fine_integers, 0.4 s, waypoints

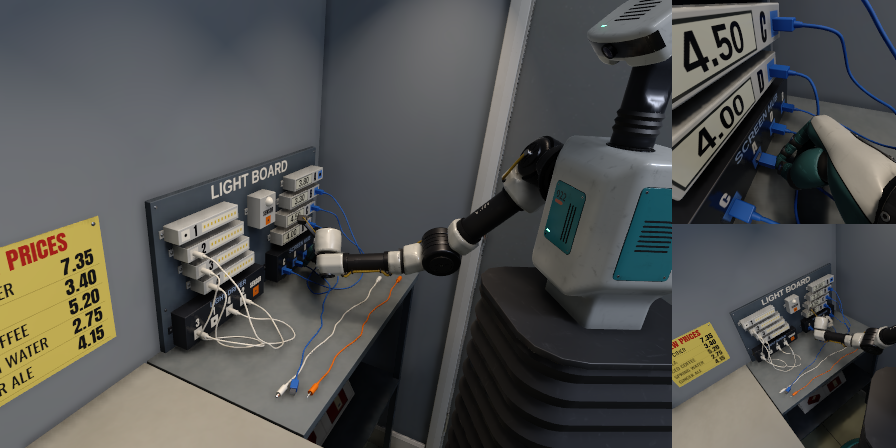R 497 -592 45, 51 -29 -81, -50 -87 0, 0, tips 14 45 122, 16 55 126, 7 43 70, -10 41 63, -21 39 56. Base. Camera 515 673 701, -8 -92 -38, -100 6 6
49735,-59241,4546,27482,-7332,8946,0,1437,4523,12207,1605,5501,12617,658,4349,7006,-966,4073,6251,-2142,3935,5626,0,0,0

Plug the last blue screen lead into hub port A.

51077,-59213,4423,27537,-7294,9018,0,1586,4588,12260,1801,4483,12328,659,4330,6937,-970,4073,6269,-2111,3938,5626,-79,34,-17
